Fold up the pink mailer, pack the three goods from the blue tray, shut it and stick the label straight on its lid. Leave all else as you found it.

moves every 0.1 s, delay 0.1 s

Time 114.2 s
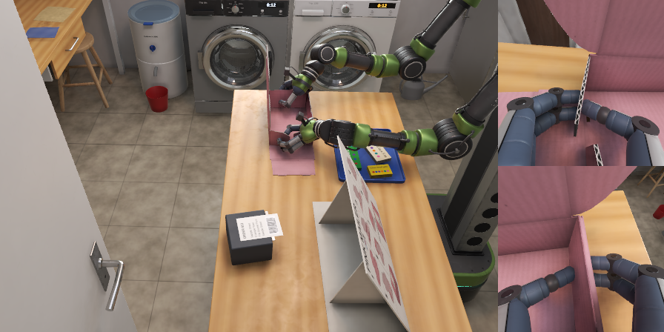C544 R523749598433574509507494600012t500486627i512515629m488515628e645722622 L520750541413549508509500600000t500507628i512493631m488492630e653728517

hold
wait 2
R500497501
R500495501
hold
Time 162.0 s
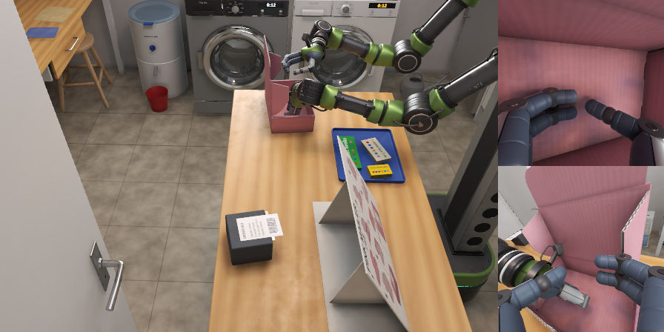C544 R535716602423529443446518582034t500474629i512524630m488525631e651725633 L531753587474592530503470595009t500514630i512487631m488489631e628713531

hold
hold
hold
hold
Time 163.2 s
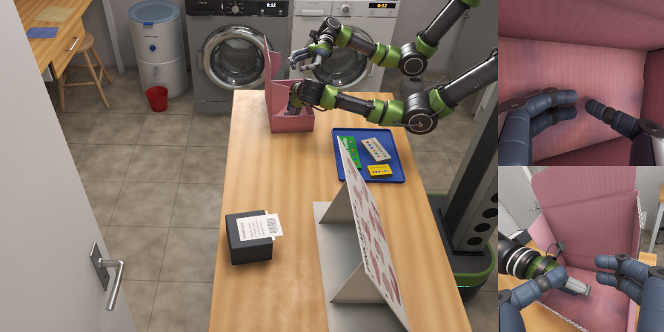C544 R537716603422531446449518584034t500474629i512524630m488525631e652726633 L531753587474592530503469595009t500514630i512487631m488487631e628713531

R510503516506505482500 L501462498
R512502516506506480500 L503448495503500502500m500487505
R514501516507506480500 L509444490501499504500m500509496
R514501517507506480500 L515450483499499505500m500516492
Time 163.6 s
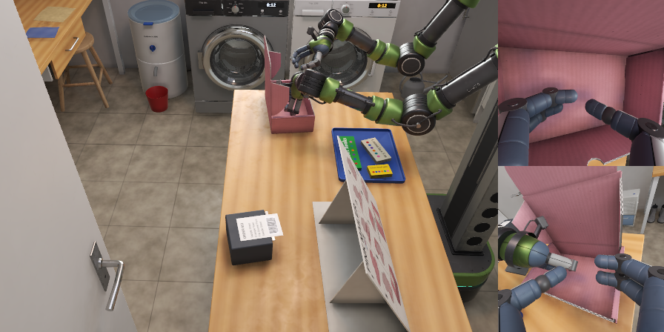C544 R540717609428552454459522588034t500474629i512524630m488525631e652725634 L532739586473591532503467595018t500514630i512487631m488471639e628714531

R513502517507506481500 L522460474497499506500m500516492
R512503517507506480500 L528470467496499508500
R511503516507506480500 L532477461495498509500
R511503516507506480500 L535481459495498510500
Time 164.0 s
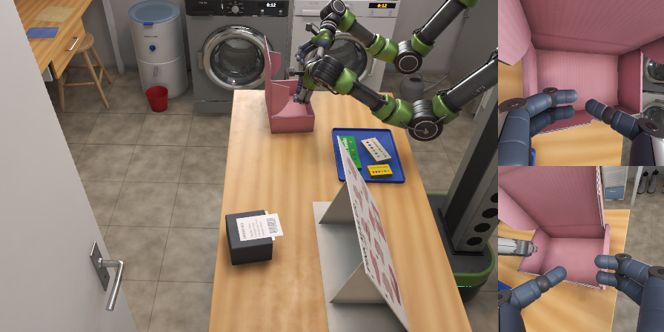C544 R544719615440571463471523593034t500474629i512524630m488525631e648723636 L540726575464589528505472596010t500514630i512487631m488486631e636719527

R512503516506505480500 L536483458495498510500
R511502516506505482500 L535484461495499509500
R508502512505504487500 L524489472496499506500
L513495486
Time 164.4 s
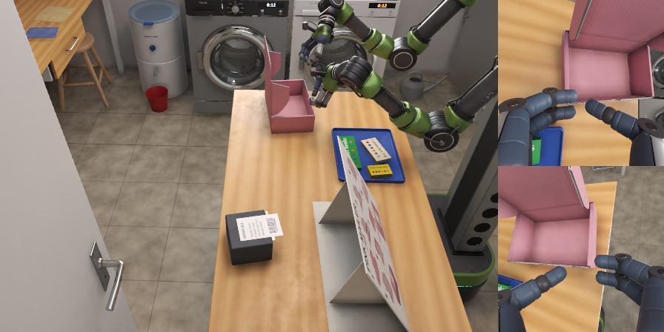C544 R548720620454584472481522596034t500474629i512524630m488525631e643721637 L551721562454586523506477597010t500514630i512487631m488487631e646725522

hold
L501500499
hold
hold
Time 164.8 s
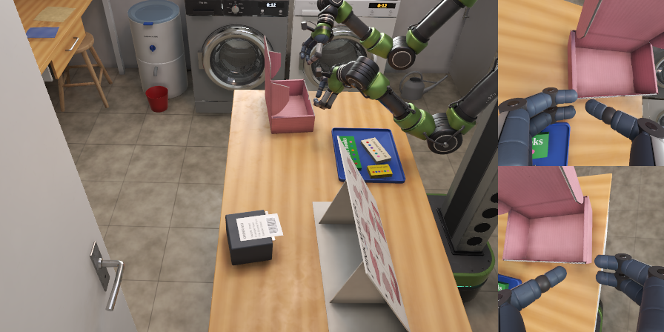C544 R548720621456586473482521596034t500474629i512524630m488525631e643720637 L552721561454586522505478597010t500514630i512487631m488487631e647725522

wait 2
R503499499 L502498499
L503498499
R503498499
hold
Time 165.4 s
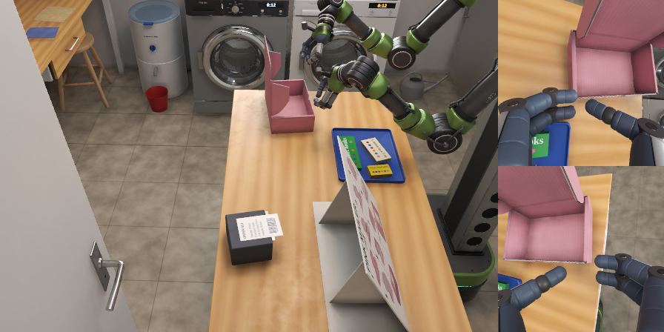C544 R549720621456586473482521596034t500474629i512524630m488525631e643721637 L552720561454586522505478598010t500514630i512487631m488487631e647725522

hold
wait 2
Lt500508507i500493506m500493506
Lt500527517i500474516m500475516
Lt500548517i500458517m500459517
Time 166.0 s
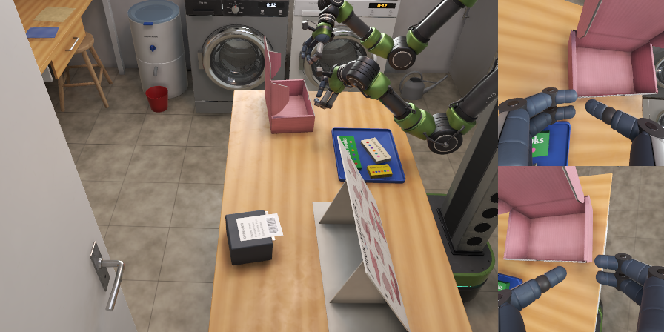C544 R549720621456586473482521596034t500474629i512524630m488525631e643721637 L552720561454586522505478598017t500518634i512484634m488483634e647725522

Lt500549509i500452510m500452510
Li500466502
Lt500517497i500482498m500481498
Lt500508498i500489498m500490498
